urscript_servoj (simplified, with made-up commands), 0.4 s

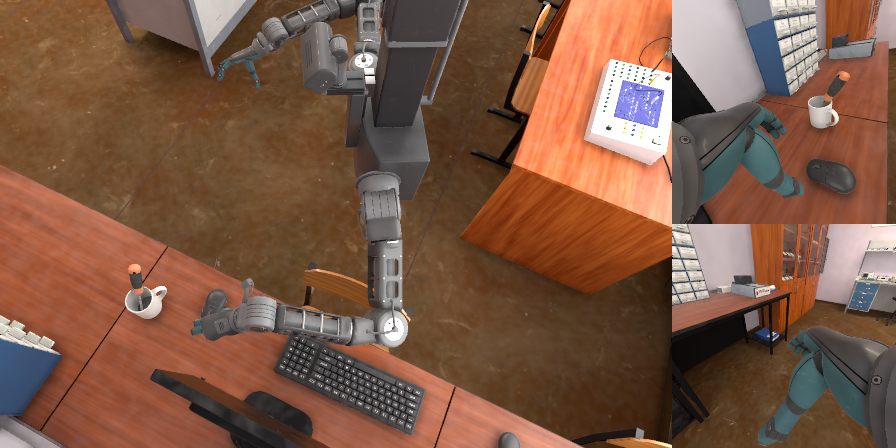R joints 79 101 -80 129 -102 36 -123, 477 -351 141, 21 49 -85, 97 -23 10, 96, tips 15 -22 117, 21 116 118, 4 116 120, -12 117 116. L joints -10 68 32 110 -110 69 -145, 510 506 165, 21 -30 -93, -93 -36 -10, 78, tips 15 0 124, 23 -93 125, 7 -94 125, -10 -40 66. Torso joints 169. Camera 247 786 1388, -6 -41 -91, -100 6 4
right: servoj([1.3701, 1.7673, -1.4049, 2.2498, -1.7726, 0.6301, -2.1450])
right: rq_move(0)
right: set_thumb([0.015, -0.022, 0.117])
right: set_index([0.021, 0.116, 0.118])
right: set_middle([0.004, 0.116, 0.120])
right: set_ring([-0.012, 0.117, 0.116])
left: servoj([-0.1809, 1.1875, 0.5623, 1.9170, -1.9194, 1.2129, -2.5313])
left: rq_move(47)
left: set_thumb([0.015, 0.000, 0.124])
left: set_index([0.023, -0.093, 0.125])
left: set_middle([0.007, -0.094, 0.125])
left: set_ring([-0.010, -0.040, 0.066])
set_torso([0.169])

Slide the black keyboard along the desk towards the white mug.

right: servoj([1.3706, 1.7654, -1.4048, 2.2486, -1.7738, 0.6304, -2.1440])
right: set_thumb([0.015, -0.022, 0.118])
right: set_ring([-0.013, 0.117, 0.116])
left: servoj([-0.3047, 1.0181, 0.7606, 1.9460, -1.9174, 1.3297, -2.6896])
left: set_thumb([0.015, 0.001, 0.124])
left: set_index([0.024, -0.094, 0.125])
left: set_ring([-0.010, -0.041, 0.066])
